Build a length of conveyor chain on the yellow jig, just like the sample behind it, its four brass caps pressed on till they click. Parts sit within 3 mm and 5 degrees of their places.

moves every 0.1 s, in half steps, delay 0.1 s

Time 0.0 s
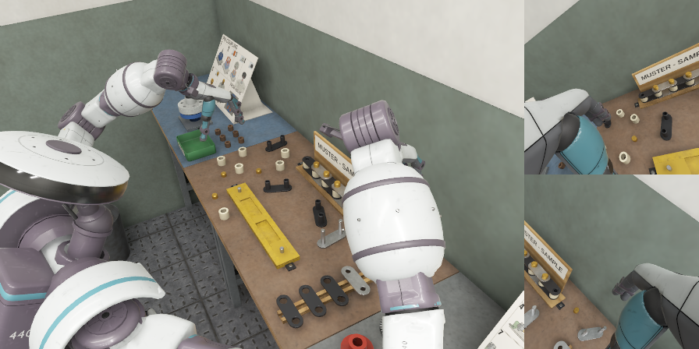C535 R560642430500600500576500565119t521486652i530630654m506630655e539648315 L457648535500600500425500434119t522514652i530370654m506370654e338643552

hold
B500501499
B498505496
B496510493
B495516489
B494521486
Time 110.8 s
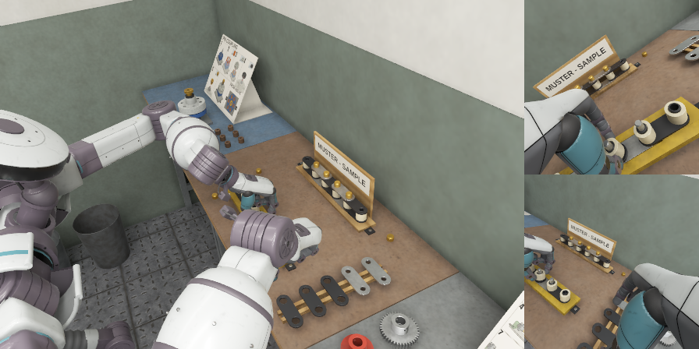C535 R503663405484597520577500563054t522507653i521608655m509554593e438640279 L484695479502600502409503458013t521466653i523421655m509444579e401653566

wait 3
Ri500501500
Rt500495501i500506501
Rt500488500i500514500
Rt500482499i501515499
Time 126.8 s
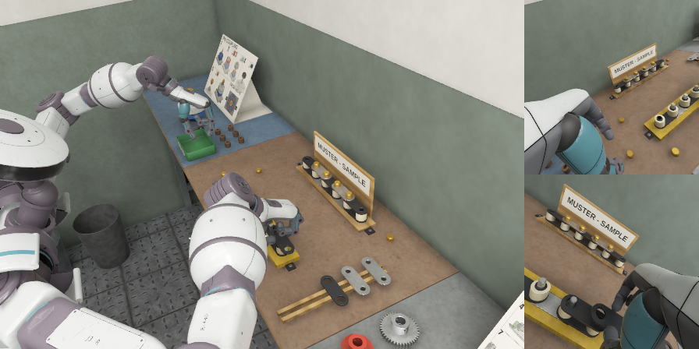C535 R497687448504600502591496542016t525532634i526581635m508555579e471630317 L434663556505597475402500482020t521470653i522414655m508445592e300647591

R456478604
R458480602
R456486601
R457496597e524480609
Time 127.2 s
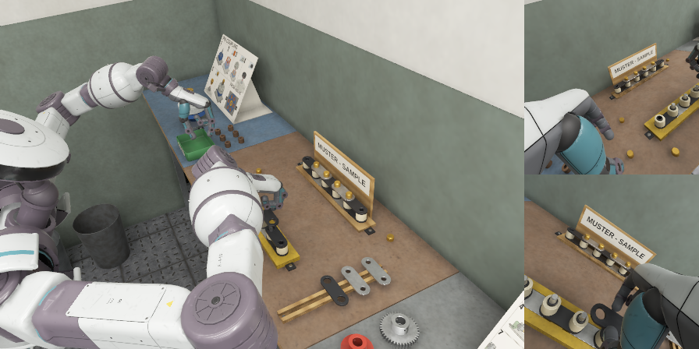C535 R487683470503600501591496542016t525532634i526581635m508555579e480623340 L434663556505597475402500482020t521470653i522414655m508445592e300647591

R461506587e517484603
R474518558
R487526529
R498518509
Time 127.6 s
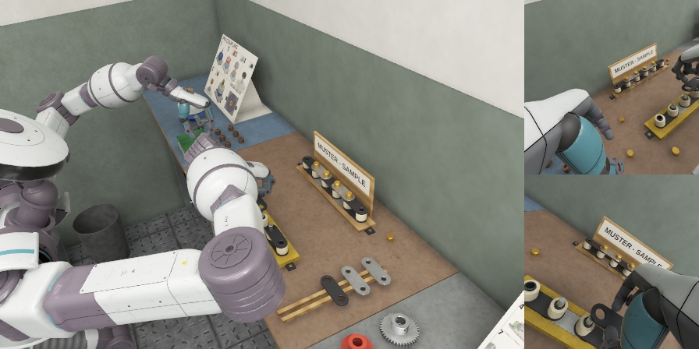C535 R481684485504600501591496542016t525532634i526581635m508555579e484621361 L434663557505597475402500482020t521470653i522414655m508445592e300646591

R500506500
hold
hold
hold
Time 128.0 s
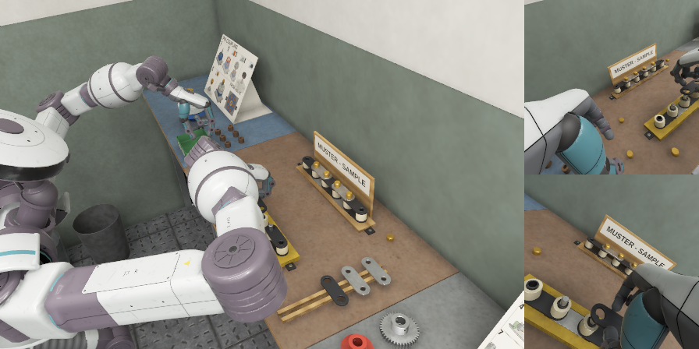C535 R480687486504600502591496542016t525532634i526581635m508555579e485622362 L434663556505597475402500482020t521470653i522414655m508445592e300646591

hold
hold
R500500500496500502500
R500504500492502503500
R501514501493502502500
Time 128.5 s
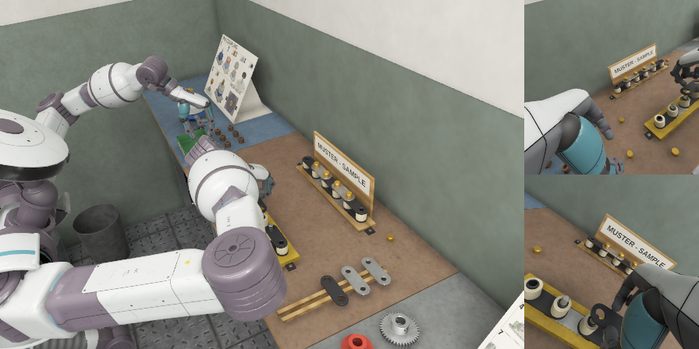C535 R480687486503600500591498542016t525532634i526581635m508555579e485622363 L434663556505597475402500482020t521470653i522414655m508445592e300646591

R501526501
R500528500
R500526500
R500520500
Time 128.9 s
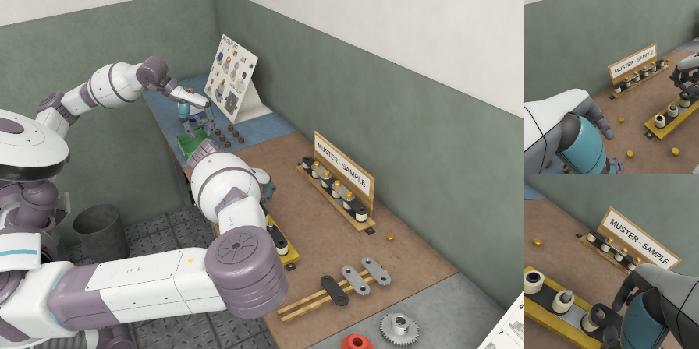C535 R480691486502600497591499541016t525532634i526581635m508555579e485624365 L434663556505597475402500482020t521470653i522414655m508445592e300646591

R500516500
R500508500
hold
hold
